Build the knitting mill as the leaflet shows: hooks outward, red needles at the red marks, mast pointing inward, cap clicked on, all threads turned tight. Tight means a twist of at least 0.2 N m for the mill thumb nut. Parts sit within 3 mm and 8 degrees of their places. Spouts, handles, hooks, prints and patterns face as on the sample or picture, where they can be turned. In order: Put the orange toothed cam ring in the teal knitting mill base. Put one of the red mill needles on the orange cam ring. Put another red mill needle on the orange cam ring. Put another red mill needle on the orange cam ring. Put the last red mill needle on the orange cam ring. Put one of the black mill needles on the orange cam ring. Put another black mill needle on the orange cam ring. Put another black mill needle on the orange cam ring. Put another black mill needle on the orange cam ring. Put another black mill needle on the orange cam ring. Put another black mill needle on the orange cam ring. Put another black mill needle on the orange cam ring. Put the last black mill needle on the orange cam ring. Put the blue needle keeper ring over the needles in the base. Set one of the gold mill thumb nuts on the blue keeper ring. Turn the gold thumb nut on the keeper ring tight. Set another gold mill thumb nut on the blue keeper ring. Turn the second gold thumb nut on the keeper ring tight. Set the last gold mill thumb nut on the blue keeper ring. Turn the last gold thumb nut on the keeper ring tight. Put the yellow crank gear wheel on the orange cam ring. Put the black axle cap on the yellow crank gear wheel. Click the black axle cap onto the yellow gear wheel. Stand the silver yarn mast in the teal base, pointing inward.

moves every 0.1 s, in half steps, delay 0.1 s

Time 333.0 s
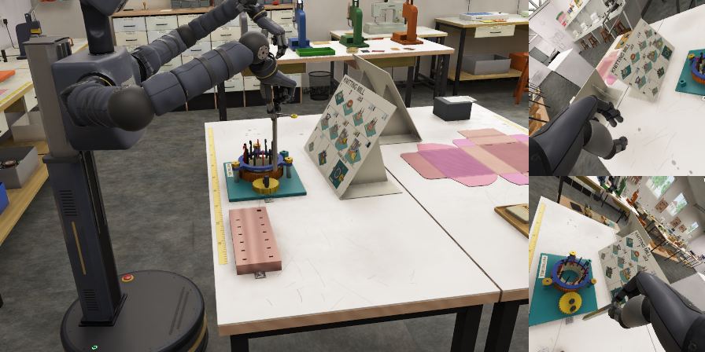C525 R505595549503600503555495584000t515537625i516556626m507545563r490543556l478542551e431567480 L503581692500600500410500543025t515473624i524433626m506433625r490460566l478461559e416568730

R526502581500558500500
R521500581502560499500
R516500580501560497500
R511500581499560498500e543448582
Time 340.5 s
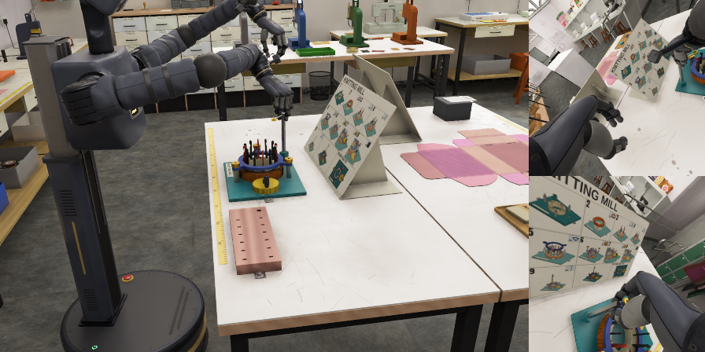C525 R510618616502600495577495436001t513536624i516559626m507545563r490543556l478542551e461567559 L503581692500600500410500543025t515473624i524433626m506433625r490460566l478461559e416568730

Rt501494500i499506499m500499505r500498504l500498503
Rt501496500i499504500m500499504r500499504l500499503
Rm500499507r500498507l501498505
Rm500500504l501499503
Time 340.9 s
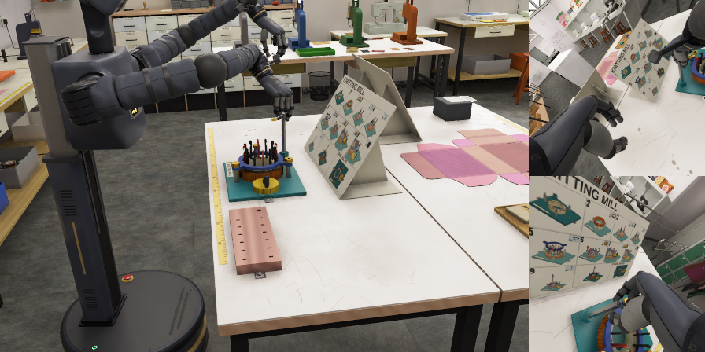C525 R510618616502600495577495436008t514531624i515564625m507544567r490541559l478541554e461567559 L503581692500600500410500543025t515473624i524433626m506433625r490460566l478461559e416568730

Rm499501504r500500504
Rm499500502r500500502l500500502
Rm500500502r500500502
Rm500500502r500500502l500500502
Rm500500502
Rt501499500i500501500m500500502l500500501
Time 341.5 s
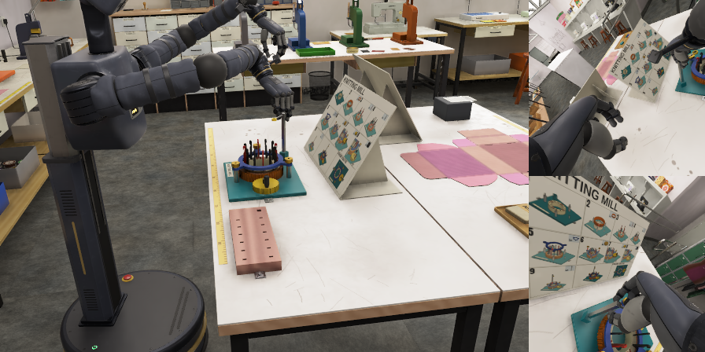C525 R510618616502600495577495436008t514530624i515564626m506544573r490541566l478540558e461567559 L503581692500600500410500543025t515473624i524433626m506433625r490460566l478461559e416568730

hold
R500498500
R500492500l501499501
R500484500
R499478498
R499476498
